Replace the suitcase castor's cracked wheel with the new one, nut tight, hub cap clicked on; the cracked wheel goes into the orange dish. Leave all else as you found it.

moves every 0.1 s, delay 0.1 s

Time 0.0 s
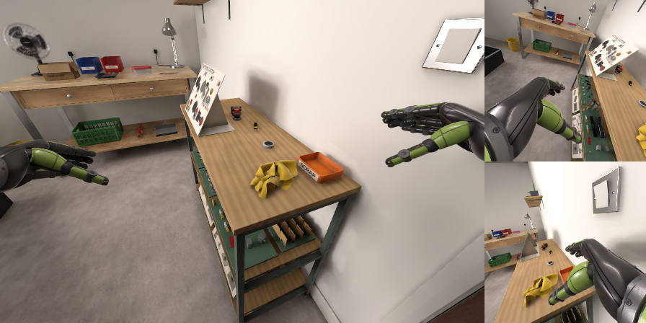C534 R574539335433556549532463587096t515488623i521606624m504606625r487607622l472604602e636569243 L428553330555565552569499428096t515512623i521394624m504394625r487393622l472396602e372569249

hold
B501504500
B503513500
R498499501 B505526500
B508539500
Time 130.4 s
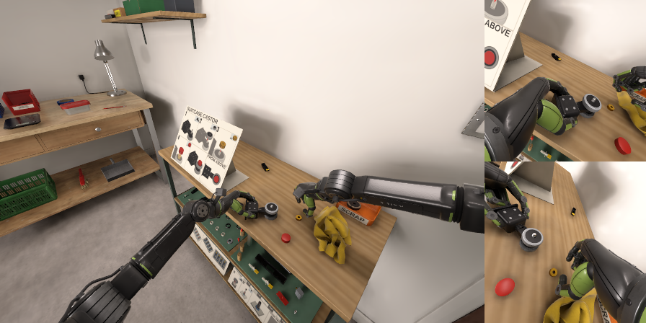C534 R555627368500600500478500598018t517524606i517570607m506543575r490540566l479539560e613553294 L512634375582557495492503400045t519483624i525422625m508423625r490457556l478459551e432611287

R501530501
R501529501
R500523500
R500516500
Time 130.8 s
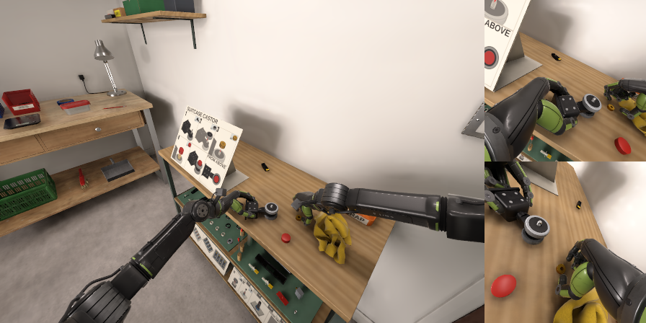C534 R555640368500600499478501598018t517524606i517570607m506543575r490540566l479539560e611560296 L512634375582557495492503400045t519483624i525423625m508423625r490457556l478459551e432611287

R499507500
Re500498500
R500500500
Rt501506500i501494500
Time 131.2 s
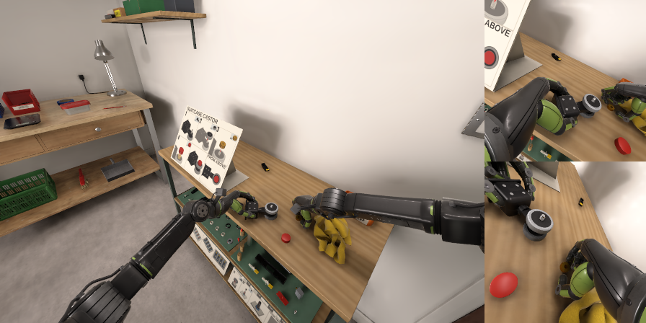C534 R555642368499600500478500598018t517524606i517570607m506543575r490540566l479539560e611561296 L512634375582557495492503400045t519483624i525422625m508423625r490457556l478459551e432611287

Rt501507500i500497500
Rt500503499i500497499m500500498r500500499l500500499
Rt500507500i500495500m500501500l500500499
Rt500506500i500496501l500501500
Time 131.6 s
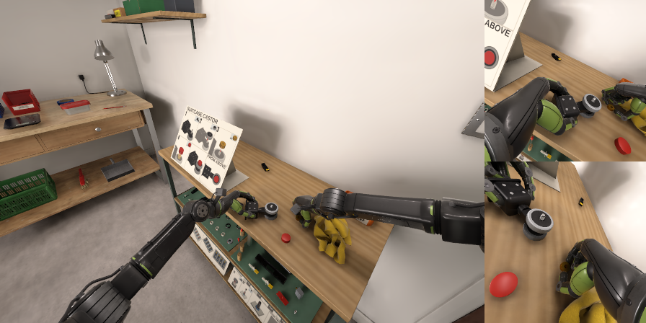C534 R555642368500600500478500598011t517529606i517566607m506543574r490540566l479539559e611560296 L512634375582557495492503400045t519483624i525422625m508423625r490457556l478459551e432611287

Rt500505500i500496501m500500501l500500501
Rt500496499i500499499
Rt501498498i501496497m500500498r500500499l500500499
Rt501502497i501494496m500500497r500500497l501500497
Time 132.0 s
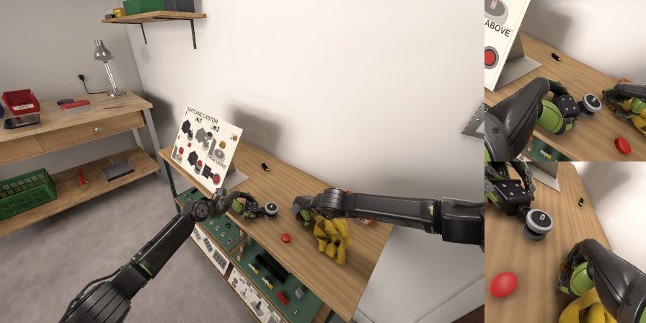C534 R555642368499600500478500598008t517530606i518564608m507543574r490540566l479539560e611560296 L512634375582557495492503400045t519483624i525423625m508423625r490457556l478459551e432611287

Rt501505498i501495498m500500497
R499497500t500507498i501495499m500500497r500500497l501501497
R499488500m500500497r500500497
R499476501i501494498m500500497l500500498
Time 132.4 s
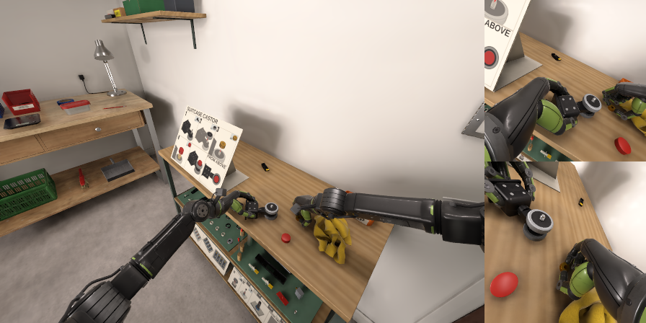C534 R555642368500600499478500598007t518531606i518562607m507544570r490540562l479540556e611560296 L512634375582557495492503400045t519483624i525423625m508423625r490457556l478459551e432611287

R497464501500499500500t501506498i501493498m500500497r500500497l500500498
R492458501500498500500i501493497m500500497l500500498
R476467503500494500500
R461481506500490500500t500507497i501493497m500500497r500501498l500501498e480487517
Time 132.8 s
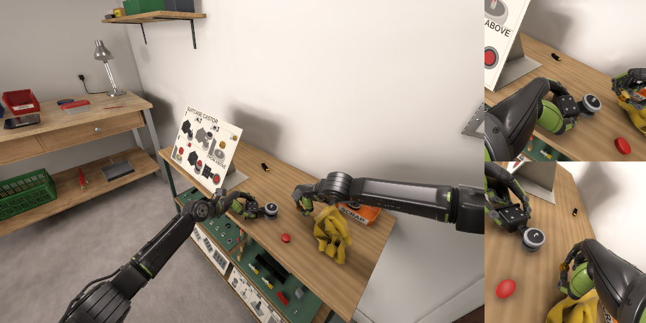C534 R553627369499600500476500597006t518531606i518562608m507544567r490540559l479540554e612554295 L512634375582557495492503400045t519483624i525422625m508423625r490457556l478459551e432611287

R452493507500487500500e473493522
R453499507500487499500
R462503506500490500500m500501498r500501499l500501498
R475505504500493500500
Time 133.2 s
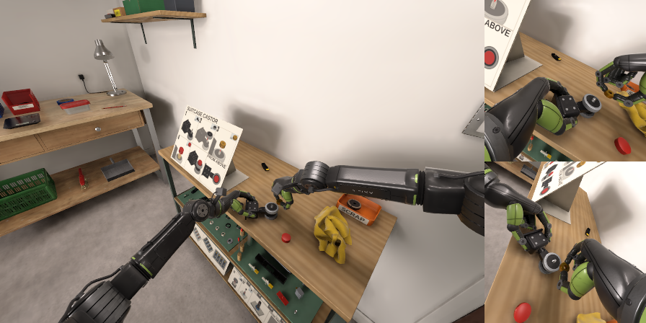C534 R532624371500600500458500591006t517531606i518562608m507544564r490541557l478541552e600551304 L512634375582557495492503400045t519483624i525422625m508423625r490457556l478459551e432611287

R488504502
Rr499501499
hold
hold
R503503502
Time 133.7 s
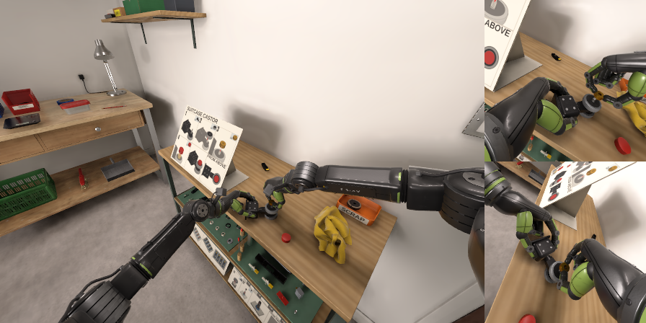C534 R529625372500600500455500589007t517531606i518562608m507545563r490542556l478542551e598552306 L512634375582557495492503400045t519483624i525422625m508423625r490457556l478459551e432611287

R505506504
R504507503
R501506501
R500505500
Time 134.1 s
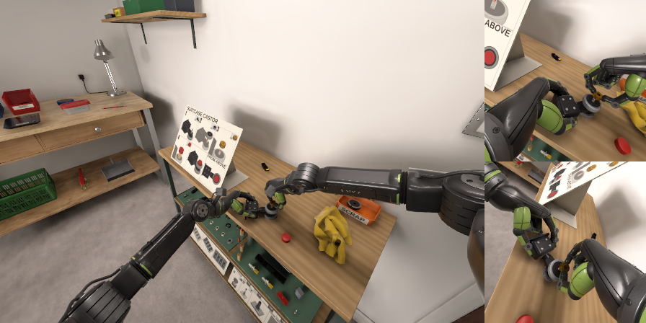C534 R531627373500600500455500590007t517531606i518562608m507545563r490542556l478542551e598553306 L512634375582557495492503400045t519483624i525423625m508423625r490457556l478459551e432611287

R500504500
R500503500
hold
R500502500
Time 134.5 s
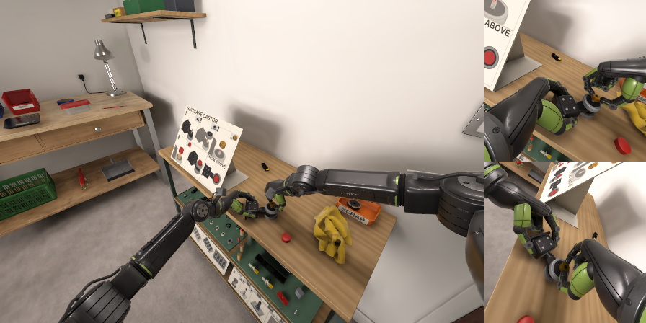C534 R530629373500600500455500589007t517532606i518562608m507545563r490542556l478542551e598554306 L512634375582557495492503400045t519483624i525422625m508423625r490457556l478459551e432611287

hold
hold
R501501499499518500500t501508497i502490495m500500501l500500501e497506501 Le502502498
R501500499499537500500t502515493i503484491r500500501
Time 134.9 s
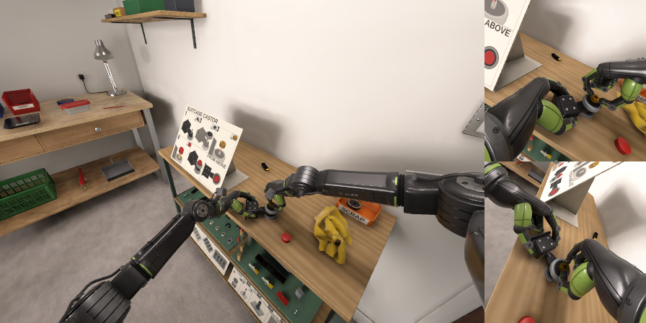C534 R530629373500600500458500591007t518532606i518562608m507545563r490542556l478542551e597555306 L512634375582557495492503400045t519483624i525422625m508423625r490457556l478459551e432611287

R501500499500547500500t503521488i505479486
R500500499500552500500r500501500
R499501499500556500500t503522488i502479486
R500500499499557499500m500500499r500501499
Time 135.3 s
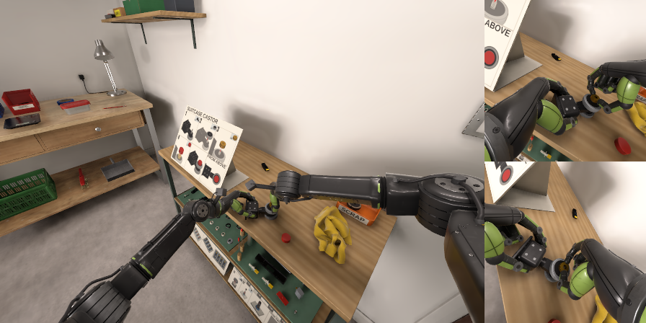C534 R530629373499600500517500599006t518532606i518562608m507545564r490542557l478542551e590557310 L512634375582557495492503400045t519483624i525422625m508423625r490457556l478459551e432611287

R499500499499556499500t503521488l501500499
R499501499499556499500
R499501499499555500500t501511495i502489494
R499501499499551500500t501500500i500499500m500500501l500500501
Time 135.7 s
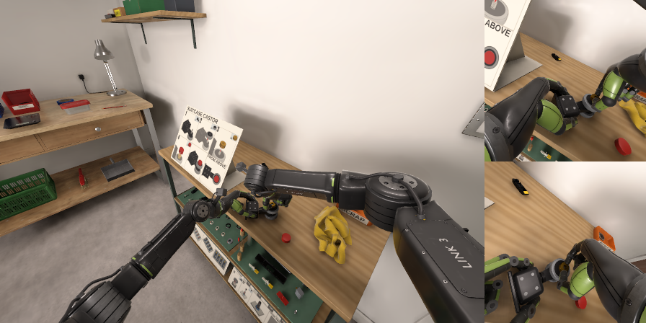C534 R530629372500600500584500554006t518532606i518561608m507545563r490543556l478542551e570562315 L512634375582557495492503400045t519483624i525422625m508423625r490457556l478459551e433611287

R499502499499543500500t500498500i499502500
R500503500499526500500t500495501i499504500
R500504501499505500500
R501502502500480500500t500497500
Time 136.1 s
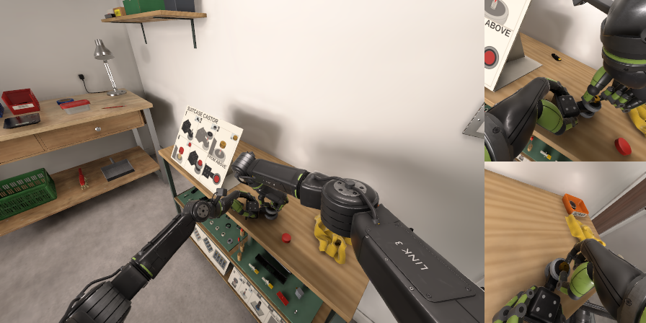C534 R530630372500600500600500497010t518529607i518564608m507545564r490543556l478542551e553566315 L513634375582557495492503400045t519483624i525422625m508423625r490457556l478459551e433611287

R501500501501462500500t500500499i500502500m500499503r500499502l500499501
R502498501501451501500m500499507r500498506l501497503
R501499501500446501500m500499507r500499504l500499503
R501499501501445500500m500500506r500498506l501499505
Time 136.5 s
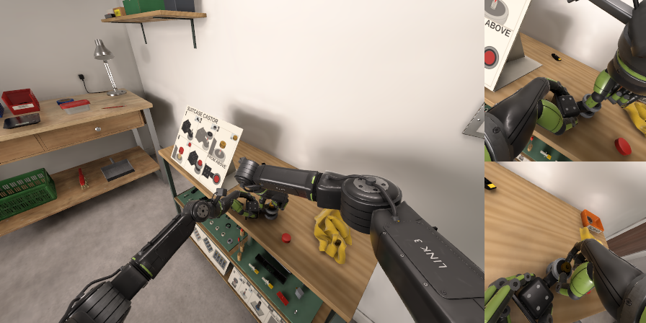C534 R530630373500600500586500551013t518527606i517567608m507544568r490542560l478540554e571561315 L512634375582557495492503400045t519483624i525422625m508423625r490457556l478459551e433611287

R501500500501445500500m500500504r500499505l501500504
R501500500500444501500r500498503l501499504
R501499500500444501500t500502500i500497500m500500502r500500502
R501499501501447501500t500505499i501495498
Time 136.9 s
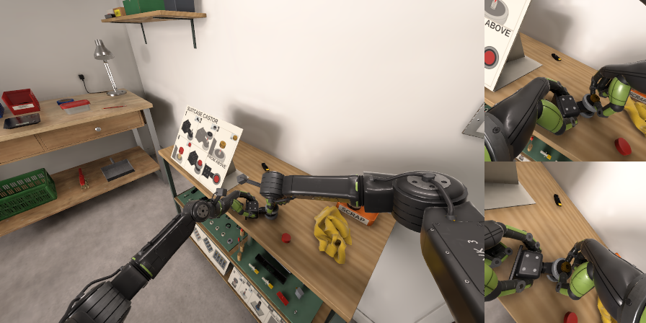C534 R530631372500600499520501598013t518527606i517567608m507543573r490540565l479539558e590557310 L512634375582557495492503400045t519483624i525422625m508423625r490457556l478459551e432611287

R500500500501451501500t500501500i500498500l500500501e524489489
R499499501501465501500t500505498i501494497m500500499e510484495 Le502502499
R499498501500500501500t501514494i503485492m500500497r500500497l500501498
R499499500499530501500t502522488i505477485l501500497
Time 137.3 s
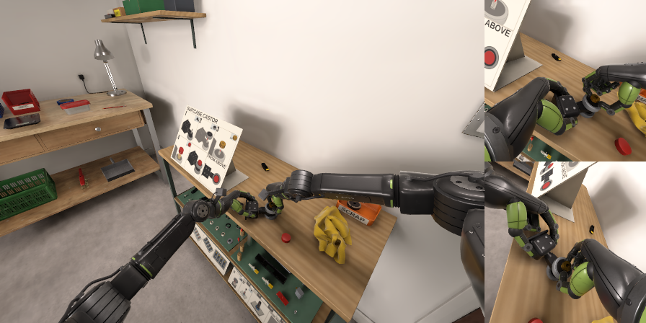C534 R530631372501600500464500593009t518530606i517565608m507543574r490540566l479539559e596553307 L512634375582557495492503400045t519483624i525422625m508423625r490457556l478459551e432611287

R499499500500547501500t502518491i504480488m500500497l501501497
R499498500500554500500t503514493i503483491m500500497r500500497l501501498
R499498500500557499500t503513494i503485493m500500497l501500498
R499498501500558499500t502512494i502486493m500500497r500500497l500500498
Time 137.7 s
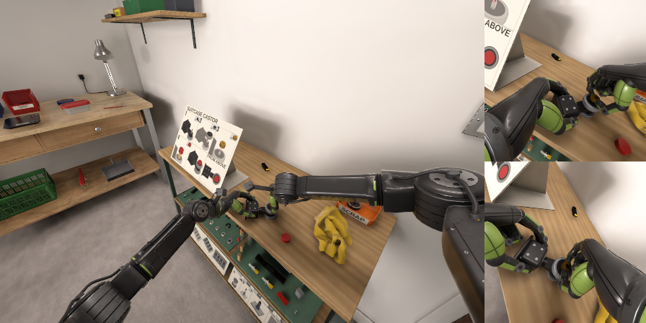C534 R530631372499600499530501595004t518534605i518562607m507544569r490540562l479540556e583556312 L512634375582557495492503400045t519483624i525422625m508423625r490457556l478459551e432611287

R499499501500558500500t501510495i501488495m500500497r500500497l500500498
R498499500499558500500t502508497i498491496
R499499499499555499500t501504498i502496498m500500499r500501500
R500499499499550499500t500500499i504500500m500500502r500500502l500500501
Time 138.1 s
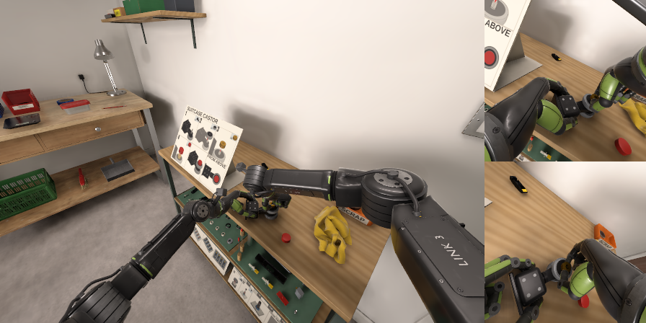C534 R530630372499600500586501551005t517533606i518562607m507544566r490540559l479540554e568560316 L512634375582557495492503400045t519483624i525422625m508423625r490457556l478459551e433611287

R500500500499536499500t499498500i503502500
R501500500500501500500t500496501i502503500
R502499500501470500500i501502499
R503499500501453500500t500498499
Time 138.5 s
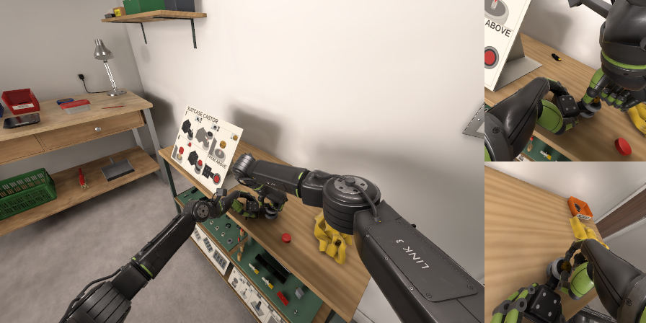C534 R530630372500600500598500519009t516530606i521565608m507544568r490540561l478540555e561562316 L513634374582557495492503400045t520483624i525422625m508423625r490457556l478459551e433611286

R501499500500447500500t500499499i499500500m500500502r500500501l501500501
R501499501500445500500i497501501m500500503r500500502l500500502
R501500500501444501500m500500503
R501500500501444501500t501500501m500500503r500500502l500500502
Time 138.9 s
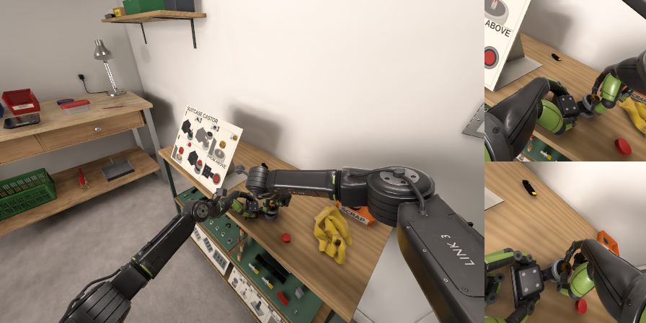C534 R530630373500600500557500582011t517528605i520566608m507544570r490540562l479540556e581556313 L512634375582557495492503400045t519483624i525422625m508423625r490457556l478459551e432611287

R500499500501444501500t501503501i499496500m500500503r500500504l501499503
R500499501500448501500t501504499i499495498r500500502
R500500501500452501500t501514494i501486493m500500499r500501499l500500499e520487490 Le502502498
R499500501501468501500t502520489i503480487m500500497r500500497l500500497e508483495
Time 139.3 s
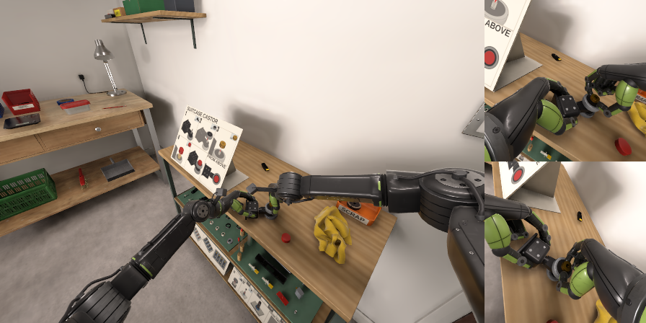C534 R530631372500600499489501599009t518530606i518565608m507543574r490540565l479539559e593554308 L512634375582557495492503400045t519483624i525422625m508423625r490457556l478459551e432611287

R499499500501502501500t502516492i504482489r500500497e501502500
R499498500500531500500t502514494i503483491m500500497r500500497l501501498e494514504
R499498500499547500500t502513495i501485493m500500497r500500497l501501498
R499498500500554500500t502512494m500500497l501501498
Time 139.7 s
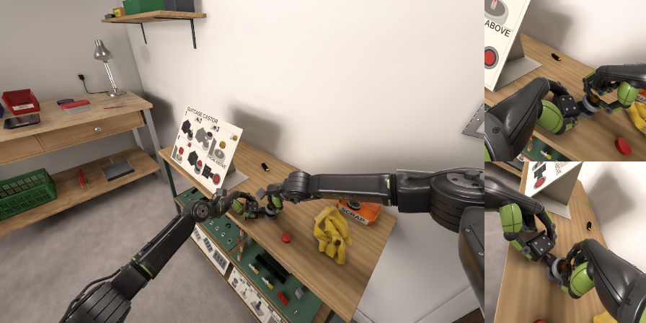C534 R530631372500600500482500598004t517534605i518563607m507543570r490540562l479540556e594554308 L512634374582557495492503400045t519483624i525423625m508423625r490457556l478459551e432611286

R499498500500557500500t502510495i502488494m500500497r500500497l500500498
R499499501500558500500t502508495i502490495m500500497l500500498
R499499500499558500500t501506497i501493497m500500497r500501497l500500498
R499499500499558499500t501504498i501495498
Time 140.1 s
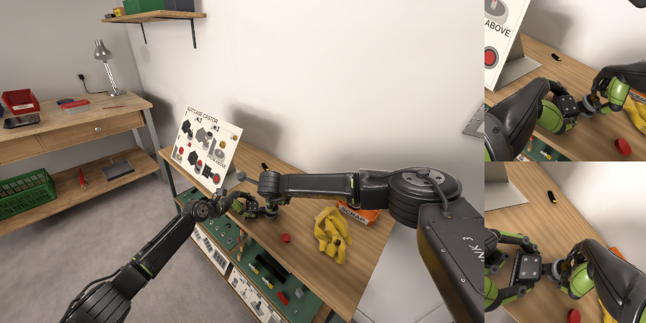C534 R530631372499600500557501582005t517533605i518562607m507544566r491540559l479540553e579557314 L512634375582557495492503400045t519483624i525422625m508423625r490457556l478459551e432611287

R499499500499555499500t500502499i500498499m500500499r499500500
R499499499499551499500t500499500i500500499m500500502r500499502l500500501
R500500499500537499500t500497500i500502499
R501500499500502500500t500496500i500503500
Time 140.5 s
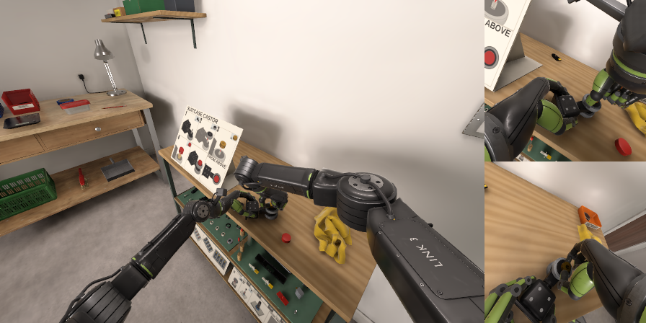C534 R529630372500600500599500510007t517532606i518563608m507543566r490540558l479540553e554564316 L512634375582557495492503400045t520483624i525422625m508423625r490457556l478459551e433611286

R501499500500469500500i500502500
R503499500501453500500t500499500
R502500500501447500500t500499500m500500503r500500502l500499502
R501499500500445500500m500500505r500500503l501498503
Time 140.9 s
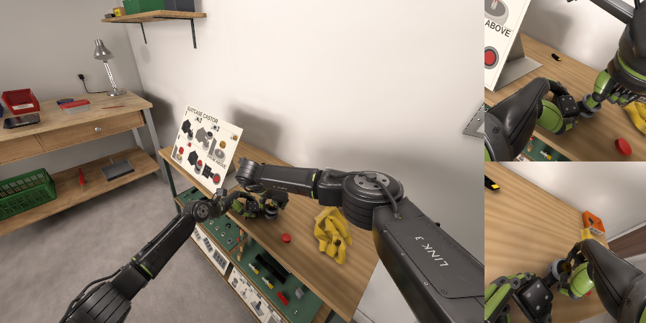C534 R530630373500600500590500544011t517528606i518566607m507544567r491540559l479540553e565561316 L512634375582557496492503400045t520483624i525422625m508423625r490457556l478459551e433611286

R500499500500444500500m500500505r500500503
R500500500500444501500m500500504r499501503l501499502
R500500500501444501500t501503501i500497501m499500503r499500504l500500504
R501500500501448501500t501505499i501495499l500501503
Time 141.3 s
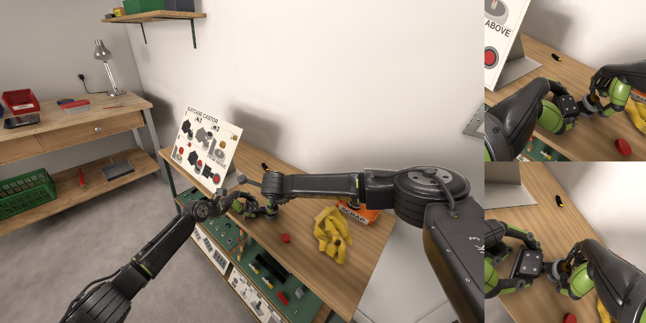C534 R530631372501600499518501598012t517528606i518566607m507543573r490540563l479538557e590555310 L512634375582557495492503400045t520483624i525422625m508423625r490457556l478459551e432611286

R500499500500452501500t502515494i503486493m500500498r500501500l500501500e519484490
R499499500500468501500t503522488i505478486m500500497r500500497l500500497
R498499500500502501500i504479486l501500497e500501500
R499498500500531501500t502516492i503482490m500500497r500500497l501500497e492511505
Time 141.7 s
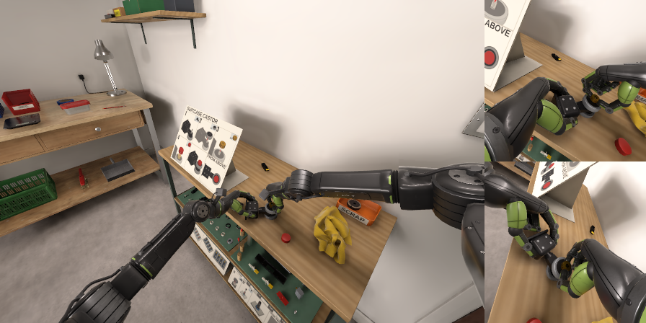C534 R530631372501600500463501593004t518534604i519563607m506543572r490541564l479539558e595551307 L512634374582557495492503400045t519483624i525423625m508423625r490457556l478459551e432611286

R499498500500547501500t501513494i503484492m500500497r500500497
R498498501500554500500t501512494i503485493m500500497l500500498
R498499500500557500500t501511494i503487493m500500497r500501497l500500498
R499499500500558500500t501509495i502490495m500500497l500500498
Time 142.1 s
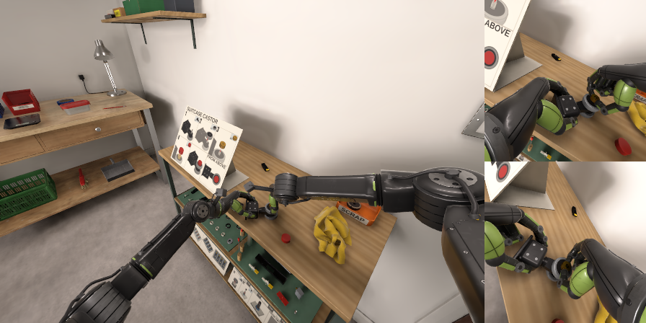C534 R530631372500600500520501598004t518534605i518562607m506543568r490540560l479539555e587555311 L512634375582557495492503400045t519483624i525422625m508423625r490457556l478459551e432611286

R499499500499558500500t500507496i500492496m500500497r500501497l500501498
R498499500499558499500t500505498i500495498
R499499500499555499500t500502499i501497499m501500500r500500499
R499499499499551499500t501500500i501500500m500500502r500500501l500499501
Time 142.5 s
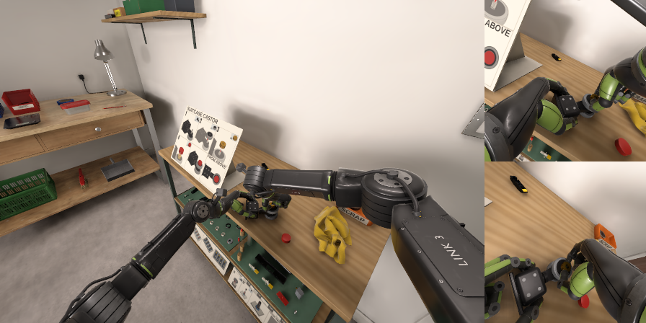C534 R530631372499600500586501552005t517533605i518562607m506543565r490541557l479540552e568560316 L512634375582557495492503400045t520483624i525422625m508423625r490457556l478459551e433611287

R500500499499542500500t501497500i501502499
R500500499499525500500t501497500i501503500
hold
Ri500501500
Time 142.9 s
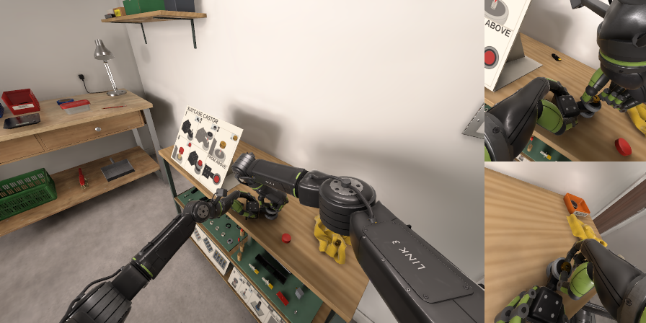C534 R530631372500600500600500497009t517530606i519565607m506543567r490541558l478539553e551565315 L513634375582557496492503400045t520483624i525422625m508423625r490457556l478459551e433611286

hold
hold
R500500500501481500500
R501500500501462500500
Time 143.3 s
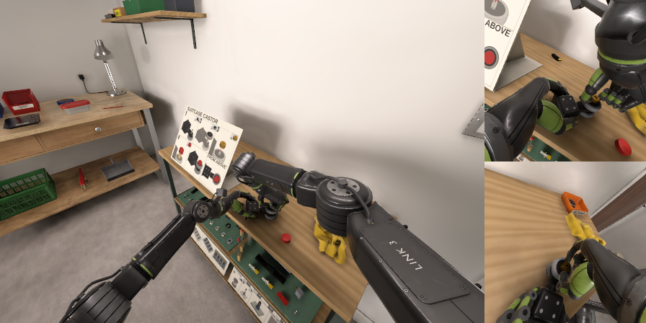C534 R529631372500600500600500499010t518529606i519566607m506543567r490541558l478539553e550565315 L512634375582557496492503400045t520483624i525422625m508423625r490457556l478459551e433611286

R503499500501452500500t500499500m500500501r500500502l501500502
R502499501500447500500i499500500m500500504l500500503
R501499501500445500500m500500505l500500503
R501499500501444500500i499500500m500500505r500500502l500500503
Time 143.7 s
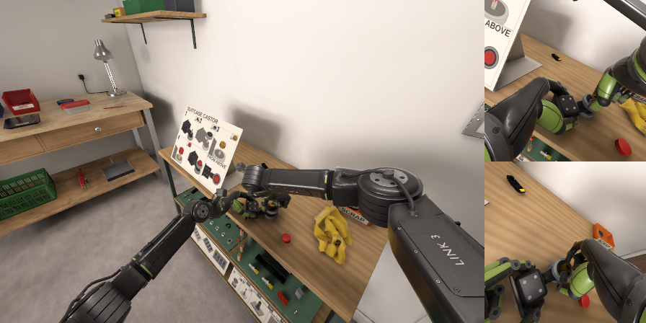C534 R530631373500600500568500573011t518528606i519566607m506543570r490541560l478539556e574557315 L512634375582557496492503400045t520483624i525422625m508423625r490457556l478459551e433611286

R501499500501444500500t499499500l500501503
R501499500500444500500t499501501i499500501m500500503r500499505l501500503
R500499501500447501500t500503499i500497499m500500501
R500500501500451501500t501513495i501488495m500500499r500500501l501500499e524489489 Le502503499
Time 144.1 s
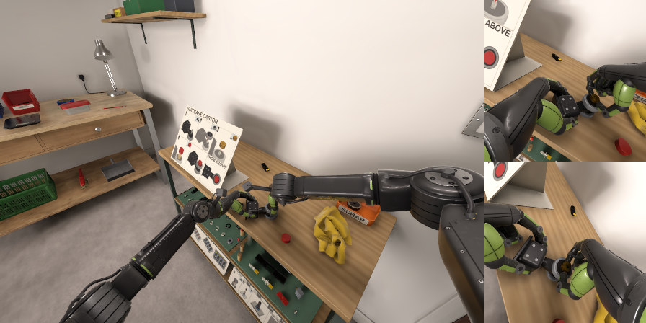C534 R530631372501600500502500600011t517528606i518566608m506543574r490540564l479539559e588554310 L512634375582557496492503400045t520483624i525422625m508423625r490457556l478459551e432611286

R500499501501463501500t501505498i501495498m500501500r500500501l500500501e510481494
R499499500500496501500t501512495i502487493m500500498r500501498l500500498e502498499
R499498500500528501500t502518491i504481488m500500497r500500497l500500497e494513504
R499499500500546501500t502517491i504481489l501500497
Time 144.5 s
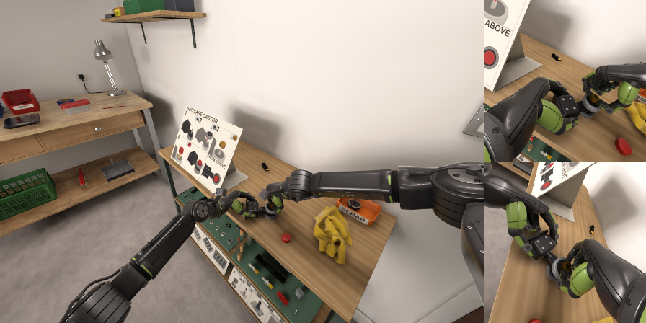C534 R530631372501600500480501598004t518534605i518564606m506543572r490541563l479539557e594553308 L512634375582557495492503400045t520483624i525423625m508423625r490457556l478459551e432611286

R499499501500554500500t502517491i504481490m500500497r500500497l501501498
R499498501500557500500t502515492i503483491m500500497r500500497l501501498
R499498501500558500500t502514493i503485493m500500497l500501498
R499498501500558500500t501512494i502487494m500500497r500500497l500500498
